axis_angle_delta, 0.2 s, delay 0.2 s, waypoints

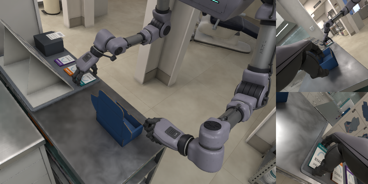R 386 -294 21, 0 -14 -99, 100 0 0, 85, tips 14 -4 124, 25 96 125, 5 96 125, -11 40 61, -27 38 55. L 411 166 98, 2 -50 -87, -3 87 -50, 44, tips 15 -17 125, 23 -76 125, 5 -76 125, -11 -40 66, -27 -38 59. Base. Camera 815 372 697, -58 -45 -68, -71 69 15

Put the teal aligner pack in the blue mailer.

right rotation: -0.93 0.35 0.05 0.4; gripper: 7.1; thumb: 0.1 0.9 0.1; index: 0.0 -0.4 0.0; middle: 0.0 -0.4 0.0; ring: 0.0 0.0 -0.2; little: 0.0 0.0 -0.1
left position: 0.0 0.0 0.0; rotation: 0.78 -0.41 -0.47 0.9; gripper: 4.3; thumb: 0.0 0.0 0.0; index: 0.0 0.0 0.0; ring: 0.0 0.0 0.0; little: 0.0 0.0 -0.1
base: 0.0 0.0 0.0
